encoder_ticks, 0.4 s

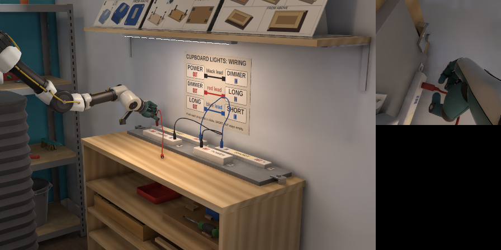R joints 40 2 56 31 -36 -103, 738 -223 66, 77 -34 -53, 40 92 0, 11, tips 18 29 106, 18 65 108, 6 44 74, -10 41 65, -22 39 59. Torso joints 438. Base. Camera -561 -1989 568, 63 74 -24, 77 -64 0
2499,2071,2689,2405,1637,879,11,18,29,106,18,65,108,6,44,74,-10,41,65,-22,39,59,438,0,0,2048

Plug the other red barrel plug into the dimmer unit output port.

2450,2061,2768,2371,1614,913,10,18,29,107,17,66,108,6,44,74,-10,40,66,-21,40,59,438,0,0,2048
